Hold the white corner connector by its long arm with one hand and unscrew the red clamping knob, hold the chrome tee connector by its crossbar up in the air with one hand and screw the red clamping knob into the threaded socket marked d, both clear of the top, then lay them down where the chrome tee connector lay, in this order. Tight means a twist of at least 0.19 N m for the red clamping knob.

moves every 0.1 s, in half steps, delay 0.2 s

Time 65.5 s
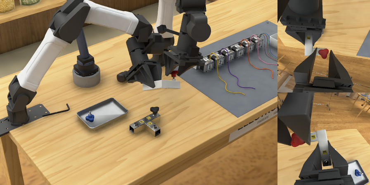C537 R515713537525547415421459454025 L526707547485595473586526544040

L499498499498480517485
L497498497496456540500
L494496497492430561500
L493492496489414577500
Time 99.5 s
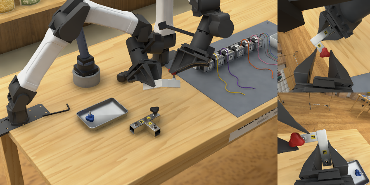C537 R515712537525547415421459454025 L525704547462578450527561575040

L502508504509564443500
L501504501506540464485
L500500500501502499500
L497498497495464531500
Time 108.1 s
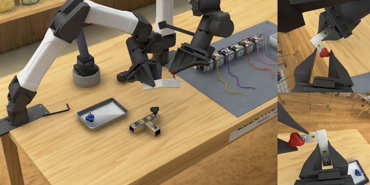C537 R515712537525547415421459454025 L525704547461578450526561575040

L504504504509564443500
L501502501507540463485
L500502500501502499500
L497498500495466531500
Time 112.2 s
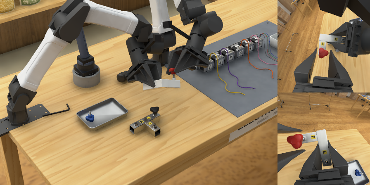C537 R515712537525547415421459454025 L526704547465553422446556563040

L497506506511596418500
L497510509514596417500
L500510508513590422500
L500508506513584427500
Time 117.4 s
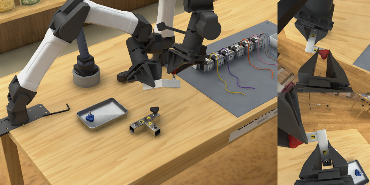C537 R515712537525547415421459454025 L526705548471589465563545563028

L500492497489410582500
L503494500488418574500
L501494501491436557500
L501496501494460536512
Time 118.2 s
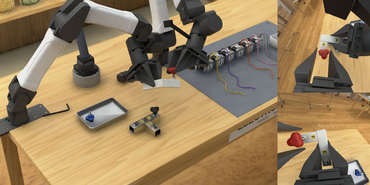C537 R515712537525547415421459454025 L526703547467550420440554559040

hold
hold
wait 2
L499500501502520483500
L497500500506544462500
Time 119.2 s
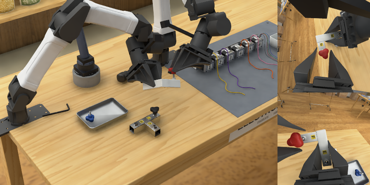C537 R515712537525547415421459454025 L526703547459564435482565574040

L500512508513594419500
L503510506512586426500
L503506503509564443500
L501502501507538466485
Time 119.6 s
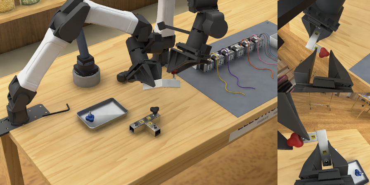C537 R515712537525547415421459454025 L526705548471589464563546563040

L500500500501502499500
L496496496495466531500
L491494495492434558500
L493492493489414577496
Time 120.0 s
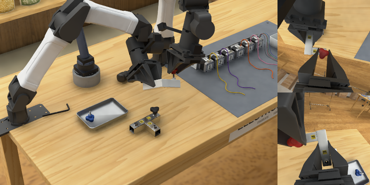C537 R515712537525547415421459454025 L526706549480594471579533552028

L493490493488404587500
L496488493489406585500
L500488494489408582500
L503490494487416575500
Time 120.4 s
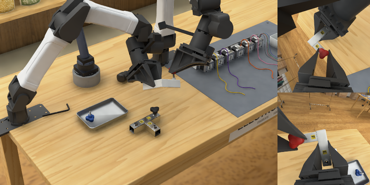C537 R515712537525547415421459454025 L525705548460575447514562577028

L503492497491436557500
L501494499493462534512
L500498500499500501500
L499500501502534469500
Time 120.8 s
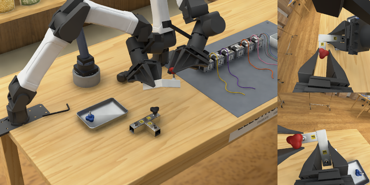C537 R515712537525547415421460454025 L526703547465553423447557563028

L496500502505566442500
L497502503509584426500
L496506504513594419500
L496510507513598416500
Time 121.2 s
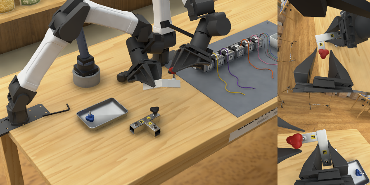C537 R515712537525547415421460454025 L526704547460564435482564574040

L500512508513594419500
L503510506512584426500
L503506503511564444500
L503502503507540466485
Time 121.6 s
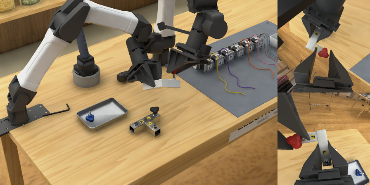C537 R515712537525547415421460454025 L525705548471589464563546563040

L501500501501500499500
L494496497495464531500
L493494496491434560500
L491492495489414577496
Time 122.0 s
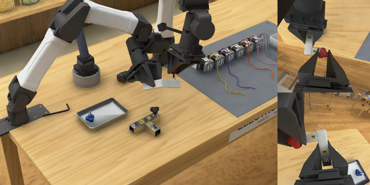C537 R515712537525547415421460454025 L526706548480594471579533552028

L493490493488404587500
L494488495486404585500
L498488496487410581500
L503488497487420573500
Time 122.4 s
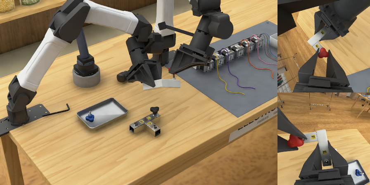C537 R515712537525547415421460454025 L526705547460575447512562578028

L501490499489440556500
L500492500491462536512
L500494500496500502500
L499498501502536469500
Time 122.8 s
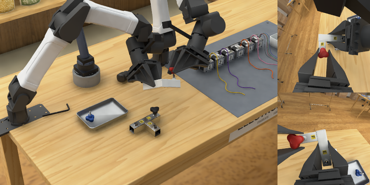C537 R515712537526547415421460454025 L526704547465554423447556563029

L494500503506568440500
L497502506509586426500
L496506507510594419500
L497510509513596416500
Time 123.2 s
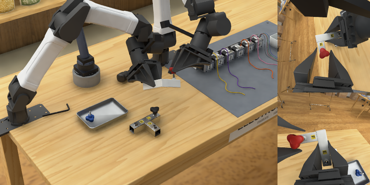C537 R515712537526547415421460454025 L526703547460565435483564575040

L497510509514592420500
L502508507513582427500
L503506503509566443500
L503504503506540467485
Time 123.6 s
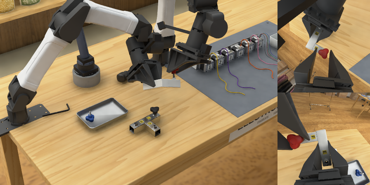C537 R515712537525547415421460454025 L525705548471589465563545563040

L500500500501500499500
L497496497497464530500
L496494496492434558500
L496492496489414577500
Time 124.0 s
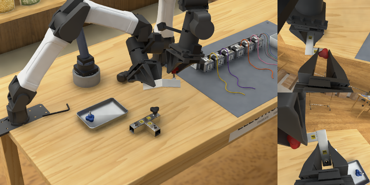C537 R515712537526547415421460454025 L526705548480594471579533551028

L497492494489406582496
L498492496490404584500
L501492499489408582500
L503492500490418575500
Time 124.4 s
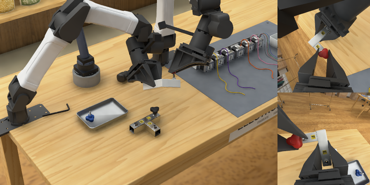C537 R515712537526547415421459454025 L525704547460574446514563577028

L501494501492438558500
L500496503494462536512
L497498503499500501500
L497500503503536467500
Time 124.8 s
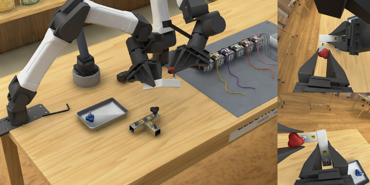C537 R515712537526547415421459454025 L526703547465553423447557563028

L493502502508568442500
L497504503509584426500
L496508504511594420500
L497510509513596416500
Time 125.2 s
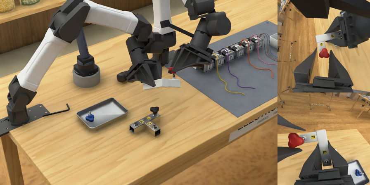C537 R515712537526547415421459454025 L526703547459564435482564575040

L499510510514592420500
L502510510513586425500
L503506503509566443500
L503504500506544462500
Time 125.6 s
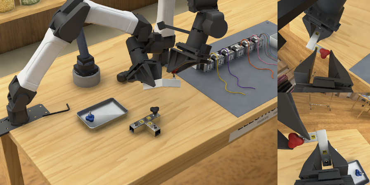C537 R515712537526547415421459454025 L525705548471589464563546563040

L503502500504522481500
L500500500503508491500
hold
hold
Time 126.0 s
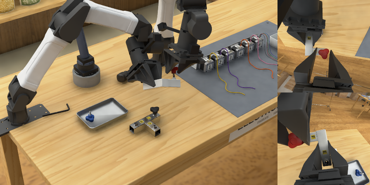C537 R515712537526547415421459454025 L526706549484595474586526544040

L499498499498480520485
L499496499494454541500
L496492499491430563500
L496490496490414575500
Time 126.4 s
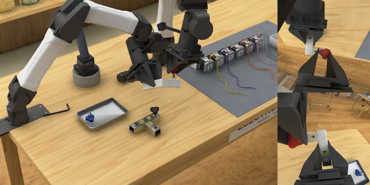C537 R515712537526547415421459454025 L526705548480594471580533551028

L496488496489406582497
L498488496489404585500
L500488497489408582500
L500490497488418574500
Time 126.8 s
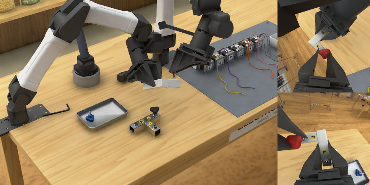C537 R515712537526547415421459454025 L526704547461575447513562577028

L500492500489436558500
L499494501493462537512
L493496502497502503500
L492498503503538470500
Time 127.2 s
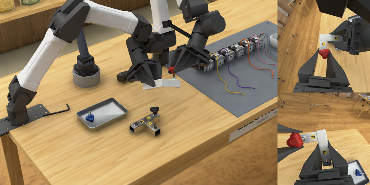C537 R515712537526547415421459454025 L527703547466553423446557563029

L492502503506568443500
L493504504509588426500
L495506506511596418500
L496508507513596416500
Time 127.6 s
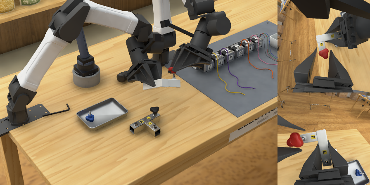C537 R515712537526547415421459454025 L526703547460564435482564575040

L500510508513590422500
L502510507513582427500
L503506506511564444500
L502502504507540466485
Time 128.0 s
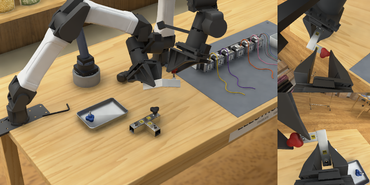C537 R515712537526547415421459454025 L525705548471589464563545563040

L500500503501502499500
L496498496494464533500
L491496495491434560500
L491494495489416577500
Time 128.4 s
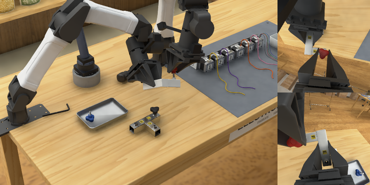C537 R515712537526547415421460454025 L526705549480594471579532552028

L493492493488404587496
L496490493488404587500
L501490493489408582500
L505492494488418574500
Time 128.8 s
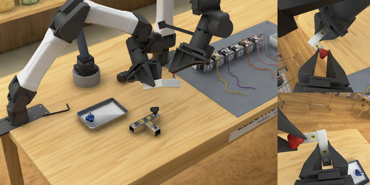C537 R515712537525547415421460454025 L525704548460574446513562577028

L504494496491436557500
L501496499493462534512
L501498501497500500500
L499500501503536467500
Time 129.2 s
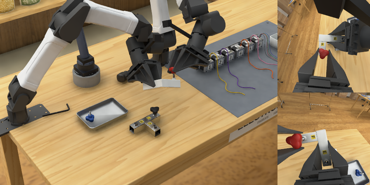C537 R515712537525547415421460454025 L526703547464553423446556563028

L494500500506568440500
L497502503509586423500
L496506507511594418500
L497508509514596417500
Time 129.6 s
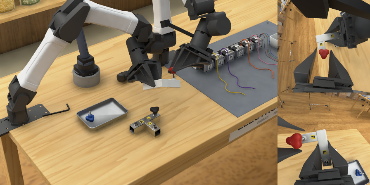C537 R515712537525547415421460454025 L526703547459564435482564575040

L500510508513592422500
L503508506513584427500
L503506506509562443500
L503504503506544462500
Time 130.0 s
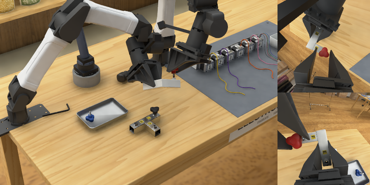C537 R515712537525547415421460454025 L525705548471589464563546563040

L501502501504522481500
L501502499503510491500
hold
L499500499
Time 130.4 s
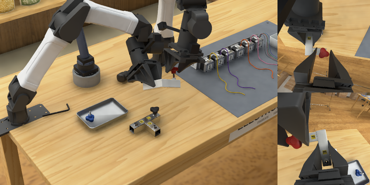C537 R515712537525547415421460454025 L526705549484595474586526544040

L499500499500496503485
L499498499498482517500
L496498499496464534500
L491496497492442553500
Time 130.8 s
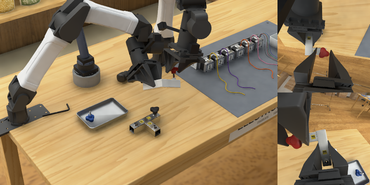C537 R515712537525547415421460454025 L526705549484595473585527546030

L490494496491428565500
L493492496490424570497
L496490496490430564500
L497492497492446550500
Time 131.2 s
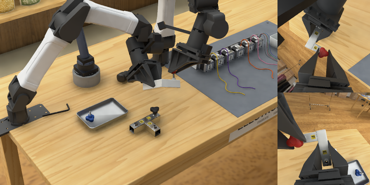C537 R515712537525547415421459454025 L526705548466584458545554572028

L497494497494466533512
L497496500497500503500
L496498502502532474500
L499502504505556450500
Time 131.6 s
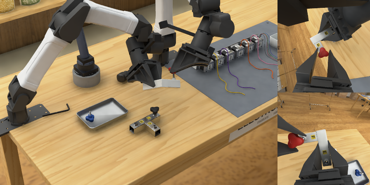C537 R515712537525547415421459454025 L526704548459572443503563578040

L499506504509572437500
L500508506509576435500
L502506504511570439500
L502504504508554450500
